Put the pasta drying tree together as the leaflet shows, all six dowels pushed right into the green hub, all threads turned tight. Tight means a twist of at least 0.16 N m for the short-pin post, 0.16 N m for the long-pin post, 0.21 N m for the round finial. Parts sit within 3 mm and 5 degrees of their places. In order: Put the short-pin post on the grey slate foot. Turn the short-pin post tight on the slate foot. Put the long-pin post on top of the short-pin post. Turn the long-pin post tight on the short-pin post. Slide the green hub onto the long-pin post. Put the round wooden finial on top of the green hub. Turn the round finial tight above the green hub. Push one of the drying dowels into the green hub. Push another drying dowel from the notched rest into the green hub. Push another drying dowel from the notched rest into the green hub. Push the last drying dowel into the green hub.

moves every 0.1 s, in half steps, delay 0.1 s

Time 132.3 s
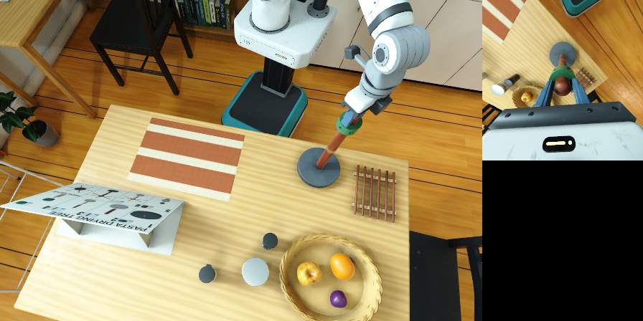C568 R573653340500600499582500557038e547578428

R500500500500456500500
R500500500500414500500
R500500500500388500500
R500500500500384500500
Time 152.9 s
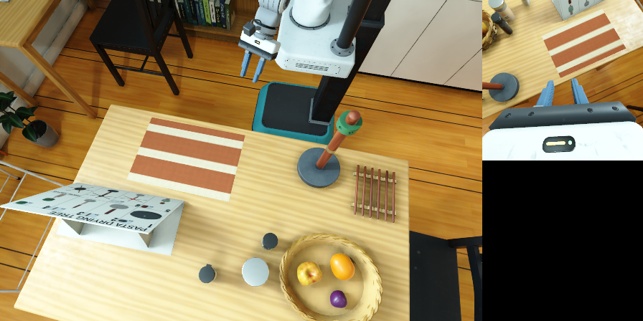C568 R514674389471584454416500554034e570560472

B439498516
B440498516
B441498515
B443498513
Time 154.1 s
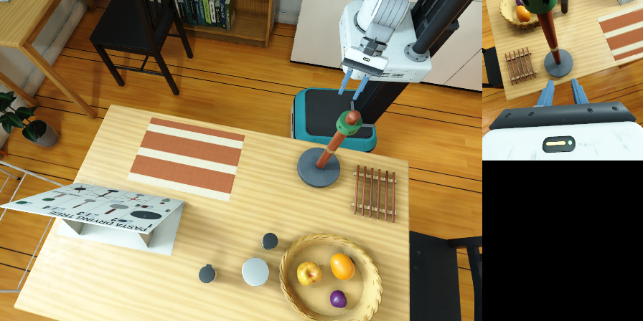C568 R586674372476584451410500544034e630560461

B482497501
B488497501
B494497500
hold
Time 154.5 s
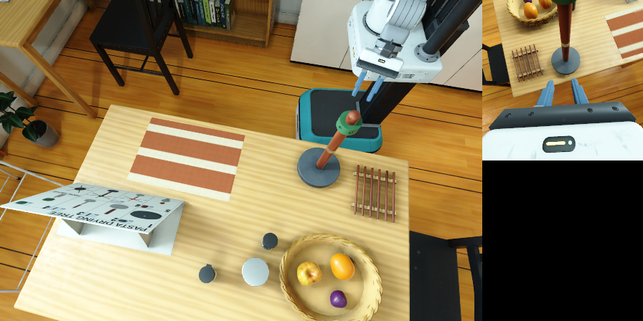C568 R593674371476584451410500543034e635560460

R500500500
hold
hold
R502506492 B500500500
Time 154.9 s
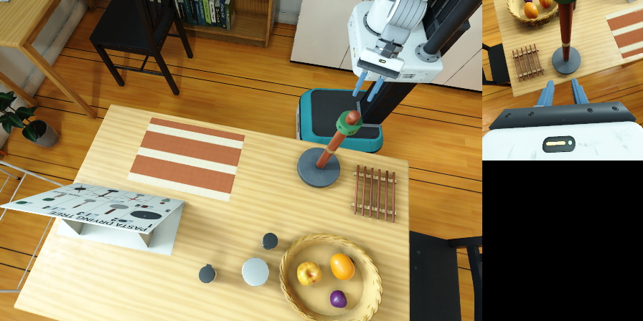C568 R593674371476584451410500543034e635560460

R502514482500498500500
R505528464498496500500
R509540449498492501500
R515556434498490501500
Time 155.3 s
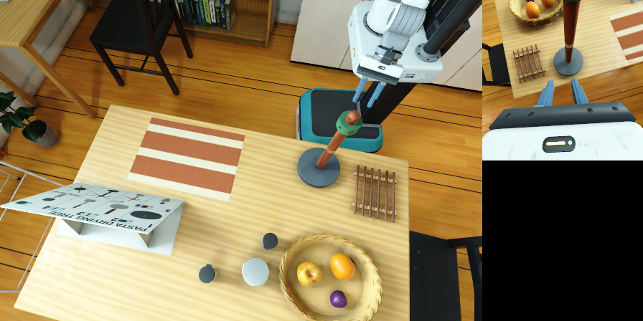C568 R594679365478583449409500541034e632562452

R521570425498490501500
R525580424496490501500
R529584427496490501500
R534588432496490501500
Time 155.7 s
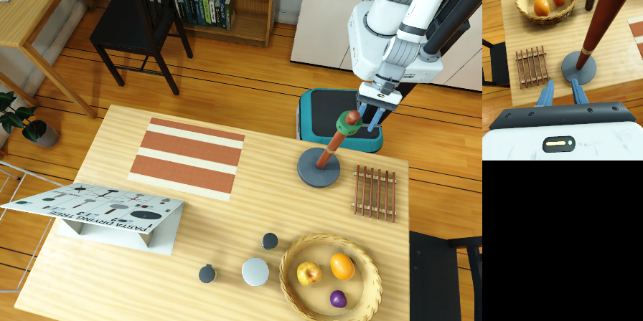C568 R598695350481582446406500534034e627570432

R537590435496488501500
R539592442496488501500
R539592450496490501500
R537588458498492501500
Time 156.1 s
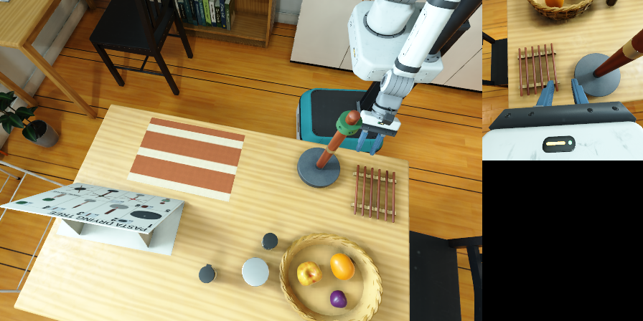C568 R605713338484581443404500527034e626583413

R532582463498492501500
R520566468
R511552474498496500500
R503534480
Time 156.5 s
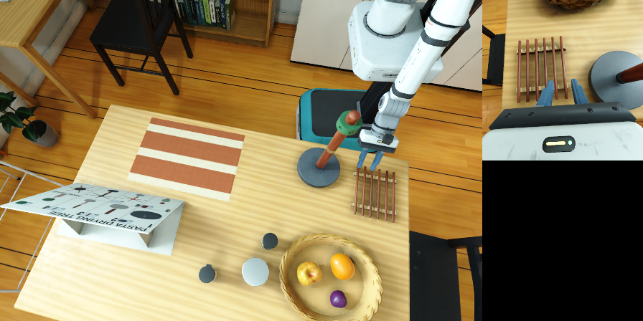C568 R610727332486580442403500524034e626594401

R499522487
hold
R499502498
hold
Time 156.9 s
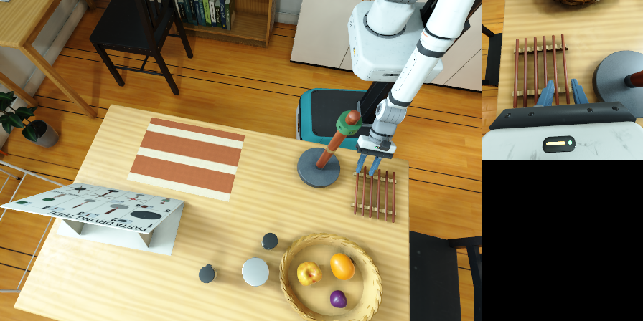C568 R610730330486580442403500523034e625597399

hold
hold
R497502495500500500483
R492506490
R486516482
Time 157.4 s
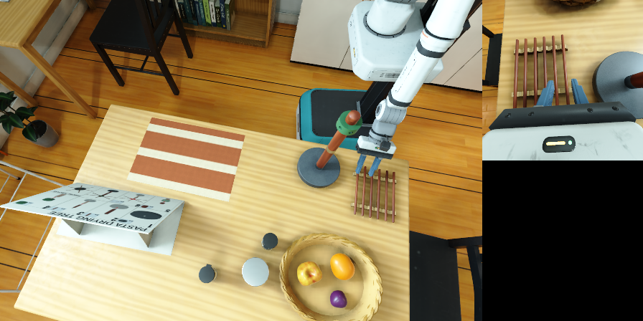C568 R609730329486580442403500523026e625598399

R483522479
R487526476
R491526477
R495526480
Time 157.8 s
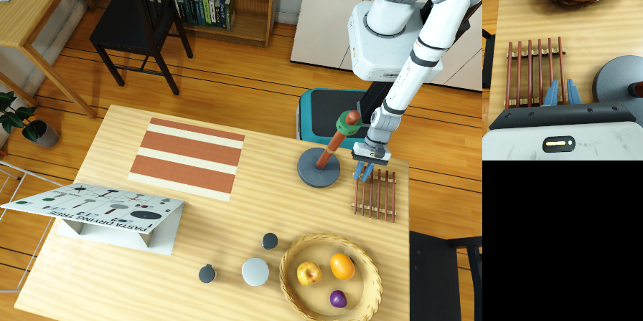C568 R606735324486580442403500523017e623603395

R494524482
R497520487
R498514491
R499508496
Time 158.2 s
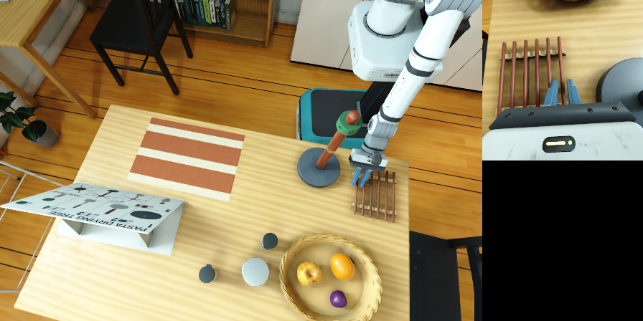C568 R606740321486580442403500523017e622608393

hold
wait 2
R500498500500500500483
hold
hold
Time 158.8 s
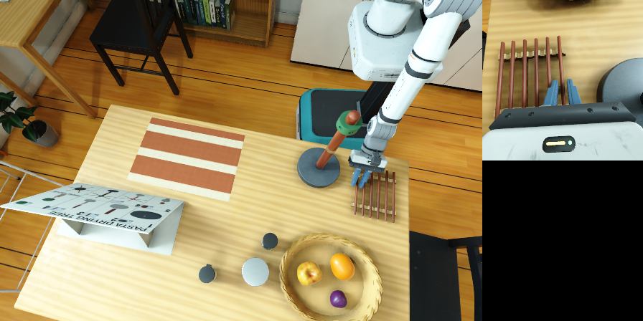C568 R605740321486580442403500523015e622608393

hold
hold
hold
hold
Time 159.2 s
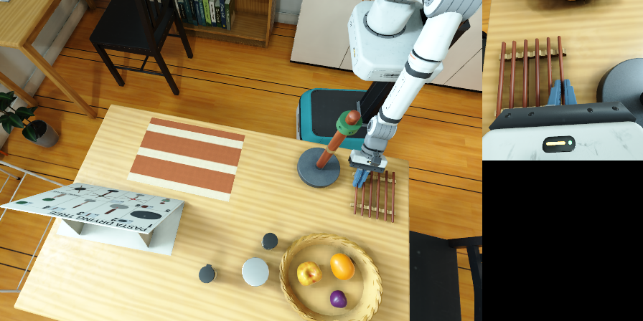C568 R605740321486580442403500523006e622608393

hold
R500490500
R500476500
R500450498
R500430492500498500500
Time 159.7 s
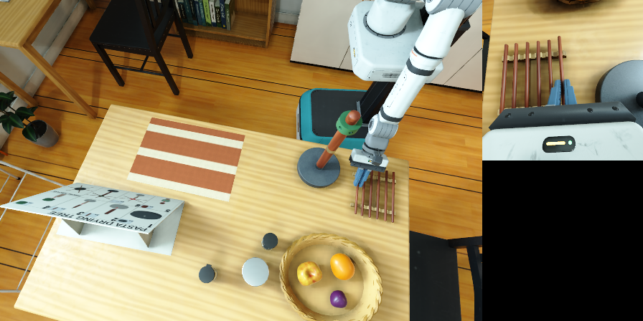C568 R605735321486580442403500523006e623604395

R497408481500498502500
R493396469501496504500
R492386465
R496384468501496502500
